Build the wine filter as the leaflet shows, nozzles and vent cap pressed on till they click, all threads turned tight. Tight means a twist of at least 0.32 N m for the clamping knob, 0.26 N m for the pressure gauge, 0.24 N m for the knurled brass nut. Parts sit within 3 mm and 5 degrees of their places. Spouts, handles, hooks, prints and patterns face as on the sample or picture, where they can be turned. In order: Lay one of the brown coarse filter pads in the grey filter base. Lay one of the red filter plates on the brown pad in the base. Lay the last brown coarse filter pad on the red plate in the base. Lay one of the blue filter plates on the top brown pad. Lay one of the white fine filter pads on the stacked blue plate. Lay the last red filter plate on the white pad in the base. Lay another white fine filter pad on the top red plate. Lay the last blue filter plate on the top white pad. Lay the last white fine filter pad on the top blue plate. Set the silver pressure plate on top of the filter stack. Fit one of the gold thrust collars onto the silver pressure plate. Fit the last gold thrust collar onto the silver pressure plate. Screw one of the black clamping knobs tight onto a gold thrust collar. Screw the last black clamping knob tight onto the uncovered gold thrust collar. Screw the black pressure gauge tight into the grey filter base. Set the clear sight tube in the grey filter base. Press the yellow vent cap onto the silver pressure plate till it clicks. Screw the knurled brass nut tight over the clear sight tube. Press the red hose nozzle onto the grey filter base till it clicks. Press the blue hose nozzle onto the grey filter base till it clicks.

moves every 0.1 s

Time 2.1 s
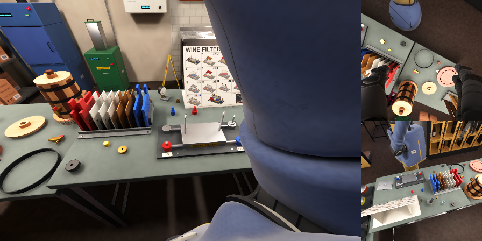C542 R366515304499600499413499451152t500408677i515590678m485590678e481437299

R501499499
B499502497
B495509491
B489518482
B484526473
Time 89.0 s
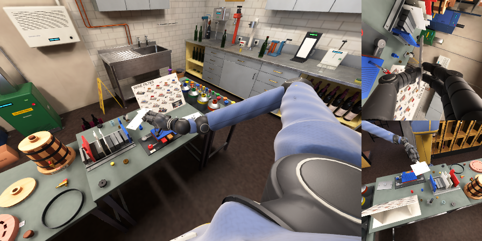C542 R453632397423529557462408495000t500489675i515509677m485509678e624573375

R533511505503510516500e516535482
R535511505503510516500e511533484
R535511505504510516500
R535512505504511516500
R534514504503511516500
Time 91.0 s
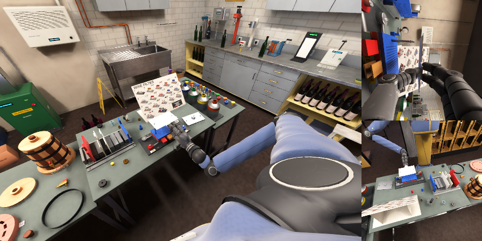C542 R484653402439492579505400494000t500489675i515509677m485509678e627608362

hold
R499502499501500500500
R498506498e502506495
R498507498501500499500e503509492
R499507498e503508493
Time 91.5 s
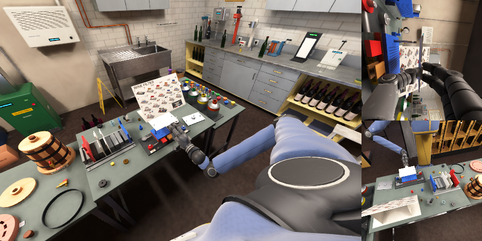C542 R484656402439492579504400493000t500489675i515509677m485509678e627611360

R499505500e503506494
R499502500e504504494
R499500500e505503494
R499501500e504503495
R499501500e502501497
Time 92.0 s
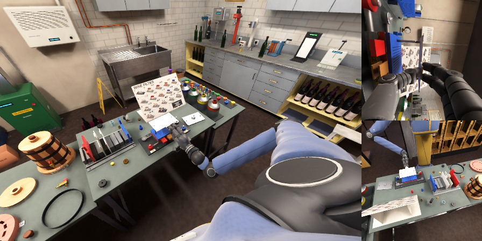C542 R484658403439492579504400493000t500489675i515509677m485509678e628614357

R499502499
R499502499
R500502499
hold
hold
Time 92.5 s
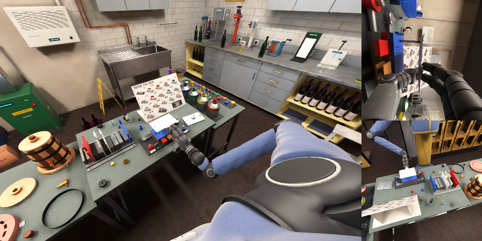C542 R484660403439492578504400493000t500489675i515509677m485509678e628615356

hold
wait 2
R499506498499500499500
R499514498498500498500
R499516499497500497500
R500514499495500496500
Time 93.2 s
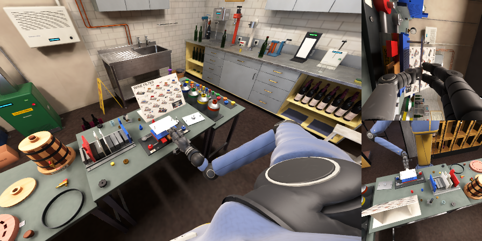C542 R484666403438497579500400497000t500489675i515509677m485509677e628616356

R500512499493500495500
R499509499493500495500
R498506499494500495500
R499504499495500496500t500521489i500483492m500482491
R499501499497500498500t500507497i500494498m500494498
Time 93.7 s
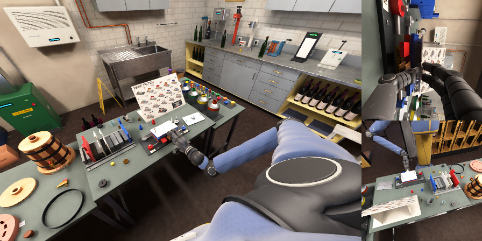C542 R483671403439511579493401508000t500489675i515509677m485509678e629613357

Rt500499500i500501500m500501500
Rt500498500i500502500m500502500
Rt500498500i500503500m500502500
hold
Ri500501500
hold
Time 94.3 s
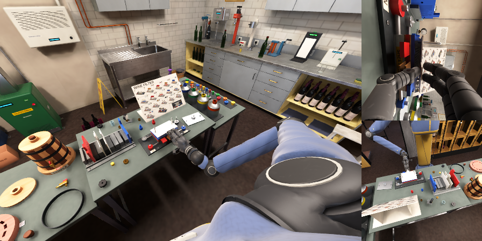C542 R483671403439511578492401508004t500486676i515512678m485512678e630613357

hold
R503499495
R506499491
R507498490e506494499
R507498489
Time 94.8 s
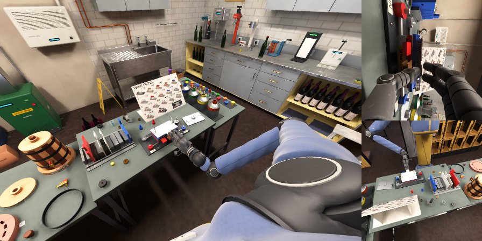C542 R486671400439511578492401508004t500486676i515512678m485512678e631612356

R509497486500500500500
R510494483
R502480486500498498500i500501500m500502500
R490470490499495495500t500496500i500505500m500506500
R475471491499492491500t500494500i500507500m500508500
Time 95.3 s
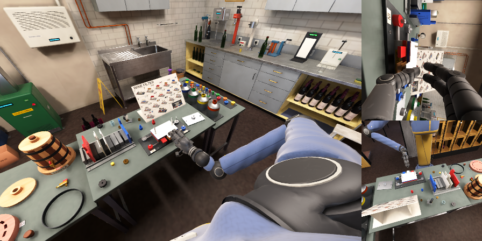C542 R485663394436516575486401509008t500484676i515515677m485515678e636607355

R463477491499489487500e499474514
R457482491499488486500t500496501e495473519
R457485490498487486500e492473519
R458487490498487486500e490474519
R460487490498487486500e486472521
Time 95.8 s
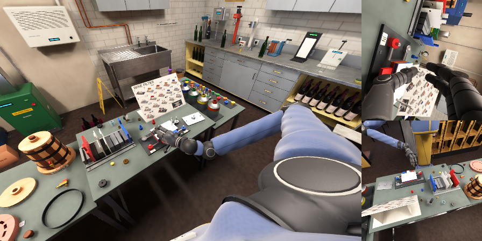C542 R462655389428535560460409506018t500479677i515519678m485520678e630596364

R462488490498488486500e482471524
R463489492498488486500e476471526
R463490492498488487500e469471528
R463490492497489487500
R462489492497489486500
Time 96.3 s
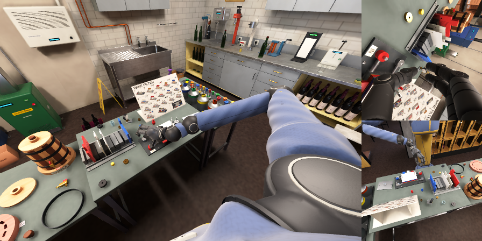C542 R441650384428554543439421498018t500479677i515519678m485520678e613584380

R460488492498488485500
R458488492498488485500e435466532
R457488492498488484500e429462530
R457488492498488484500e428462524
R456487491498488484500
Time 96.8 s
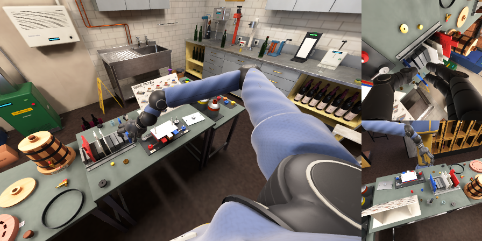C542 R419645380437574526422439484018t500479677i515519678m485520678e578566396

R456487490498489484500
R456488490498489484500
R456488491498488485500e429470503
R457488491498488485500e430471498
R457488490499489485500e428473493
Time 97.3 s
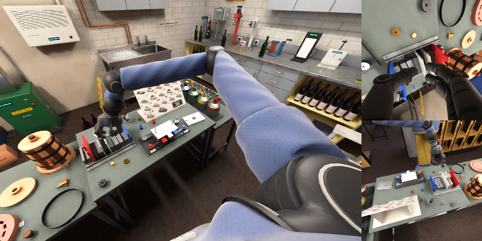C542 R396639375457590510414462467018t500479677i515519678m485520678e538549399

R456488490499489486500e429476489
R456489490499488486500e428479484
R457489491499488486500e427480479
R459492491499489486500e430482475
R460494492499490488500e431486471
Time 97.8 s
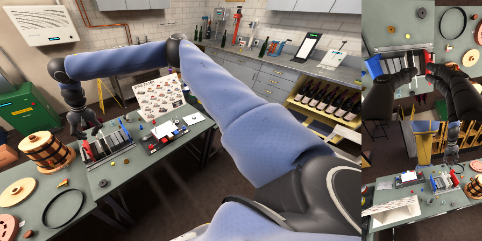C542 R373634371481598499416483448018t500479677i515519678m485520678e498536389

R463499492499491488500e435489468
R468510492500492490500e439490466
R474523493500493492500e447489466
R485528496500496495500e464493475
R495524499e484501489
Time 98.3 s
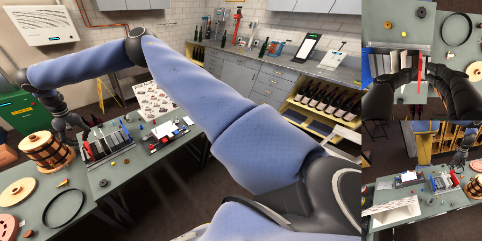C542 R360644368497600496421495439018t500479677i515519678m485520678e470529373

R501515499e495506498
Re499507501
hold
hold
hold
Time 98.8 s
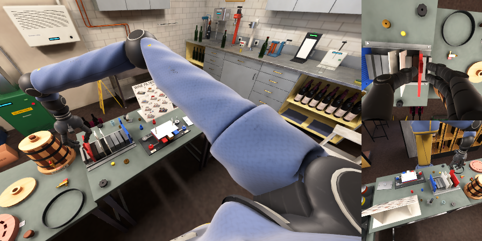C542 R360647368496600496421495439018t500479677i515519678m485520678e469531373

R499507499
R500514500
R500514500
R500510500
R500509498
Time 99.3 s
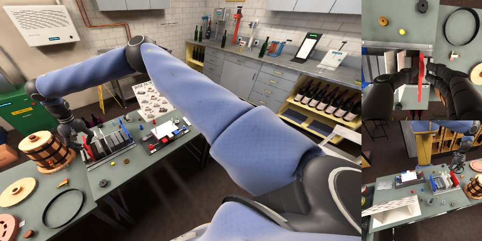C542 R360654369496600496421495439018t500479677i515519678m485520678e468535373

R500509498
hold
R500500499
Rt500505500i500497501m500496500
Ri500496501m500495500
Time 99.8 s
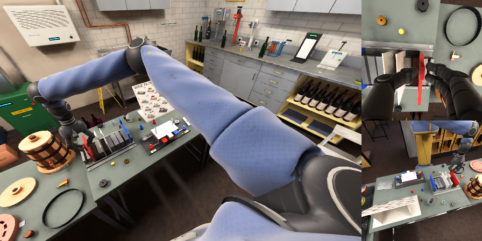C542 R360656369496600496421495439015t500481677i515518678m485518678e468537373

Rt500506500i500496500m500495500
Rt500506500i500494500m500495500
Rt500506500i500494500m500495500
Rt500501499i500499499m500499499
Rt500512494i500491496m500491496
Rt500523487i500483491m500482491
